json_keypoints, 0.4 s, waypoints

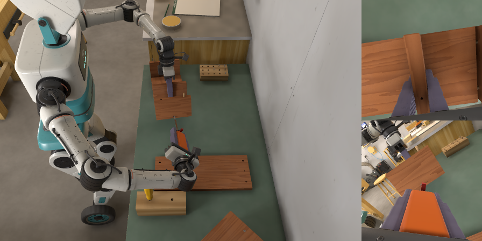R 484 -265 162, 2 96 -28, 74 -20 -65, 42. L 484 8 103, 1 -26 -96, 0 -96 26, 18. Base. Camera 398 -1000 1180, 8 62 -78, 99 -14 -1
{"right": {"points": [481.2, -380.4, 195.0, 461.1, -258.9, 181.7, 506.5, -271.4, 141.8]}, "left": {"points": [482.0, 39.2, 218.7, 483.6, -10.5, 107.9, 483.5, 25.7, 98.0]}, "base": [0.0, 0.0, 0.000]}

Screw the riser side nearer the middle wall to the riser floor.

{"right": {"points": [480.8, -358.4, 189.9, 462.3, -238.2, 173.1, 500.6, -248.2, 139.6]}, "left": {"points": [479.5, 31.9, 228.2, 481.8, -15.4, 117.5, 481.8, 3.7, 111.2]}, "base": [0.1, 0.0, 0.000]}
